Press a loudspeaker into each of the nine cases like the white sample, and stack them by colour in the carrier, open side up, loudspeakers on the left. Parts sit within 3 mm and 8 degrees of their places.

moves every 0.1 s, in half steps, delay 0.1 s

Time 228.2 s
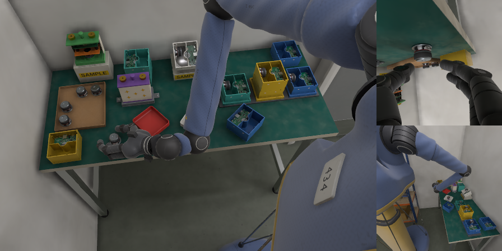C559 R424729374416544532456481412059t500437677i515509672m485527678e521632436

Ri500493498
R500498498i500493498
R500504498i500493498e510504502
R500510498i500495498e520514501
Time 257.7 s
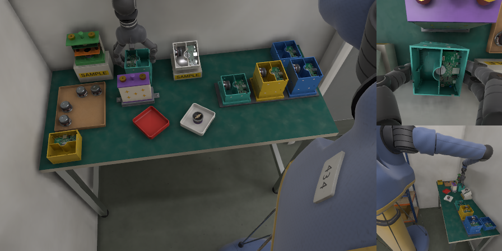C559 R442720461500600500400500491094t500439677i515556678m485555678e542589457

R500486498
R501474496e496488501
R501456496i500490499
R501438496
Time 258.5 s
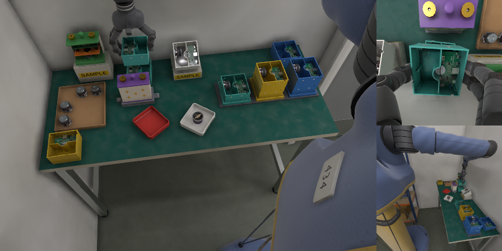C559 R442701460499600500400499491092t500439677i515554678m485554678e546582459

R551450467500510498500
R572472455500516500500e559486510
R591492443500520500500t500513499m500490499
R603504436498524500500
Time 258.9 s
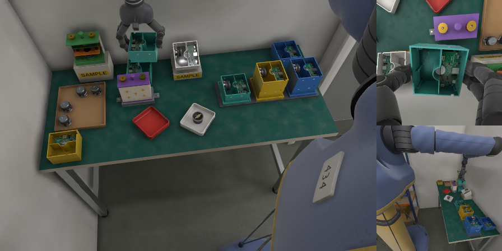C559 R454692453500600501400500501093t500439677i515554678m485554678e557578461

R611514430498524500500
R609518431498524500500
R609520431498524500500t500511500
R609522431498524500500
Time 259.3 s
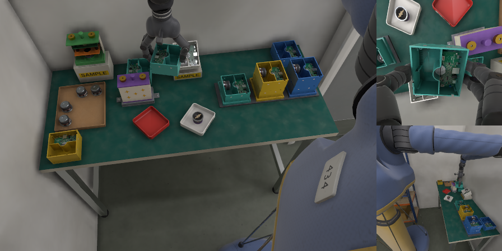C559 R477695440499600501402499518092t500440676i515554678m485554678e576577462

R609524431498524500500t500510501i500492500m500491500
R608526433498524500500
R608530433498524500500t500510500m500492500
R606532433498524500500t500512500m500491500
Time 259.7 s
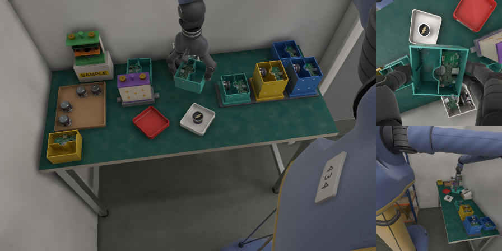C559 R500701426499600501406499535093t500439677i515554678m485554678e592576461

R606534435499524498500t500513500i500491500m500490500
R606536435499522498500i500490499
R604538434498522500500m500489499
R604540434498522500500e559486485
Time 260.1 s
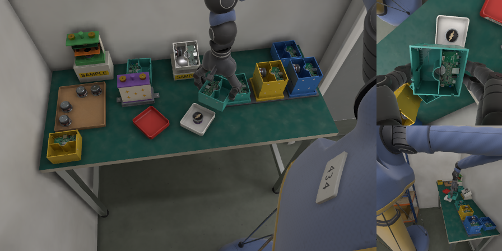C559 R522709413500600501414500550092t500439677i515554678m485554678e605574459

R599544439498522500500e550492487
R589548443498520501500
R575556454498516500500t500512500i500491500m500491500
R555560466498512500500
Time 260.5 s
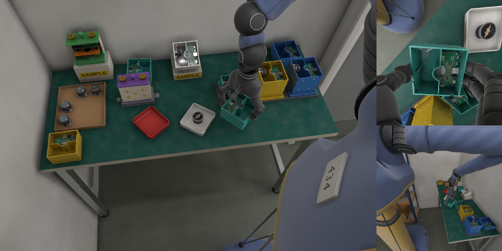C559 R542720401500600500422500563092t500439677i515554678m485554678e613573457

R531556481
R514548491500502500500
R505532497
R501516496
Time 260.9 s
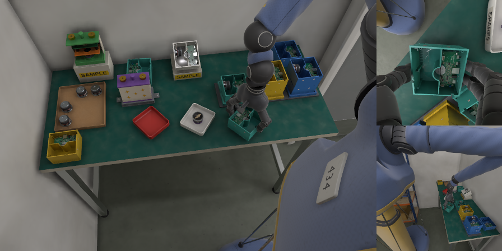C559 R548732398500600500425500566093t500439677i515554678m485554678e610575458

R501504496
hold
hold
Rt500506500i500495500m500495500
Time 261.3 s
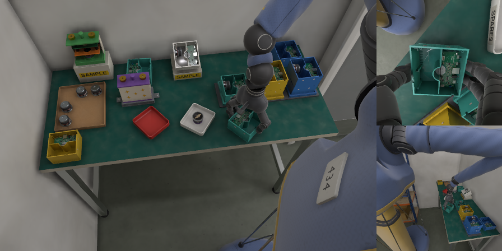C559 R548733398500600500425500566093t500440677i515554678m485554678e608576458

R502498499t500499500i500499500m500499500
Rt500498500i500502500m500502500
R502496499t500498500i500503500m500503500
R500486498t500497500i500504500m500504500
R501474496t500493500i500509500m500509500
R501460496i500509500m500509500
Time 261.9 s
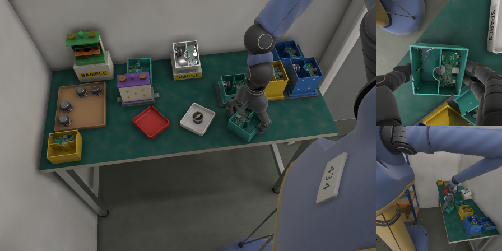C559 R548732398500600500425500566099t500436677i515557678m485557678e609576458

R501452496t500497500i500507500m500507500
R499456498
R499468498t500501500
R500482498
